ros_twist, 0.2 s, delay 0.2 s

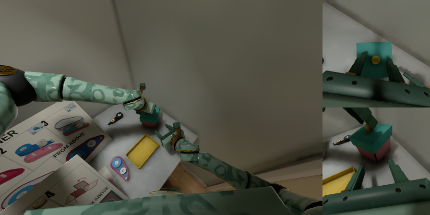R 423 -33 60, 76 45 -47, 51 -86 0, 60. L 521 31 121, 45 -24 -86, -45 -89 1, 50. Base. Camera 134 -6 596, 64 -5 -77, -8 -100 0

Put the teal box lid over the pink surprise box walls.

right_twist: {linear: {x: 0.000, y: 0.000, z: 0.000}, angular: {x: 0.00, y: 0.00, z: 0.00}}
right_gripper: {position: 0.060}
left_twist: {linear: {x: -0.028, y: 0.015, z: 0.126}, angular: {x: 0.00, y: 0.00, z: 0.00}}
left_gripper: {position: 0.051}
cmd_vel: {linear: {x: 0.000, y: 0.000}, angular: {z: 0.00}}
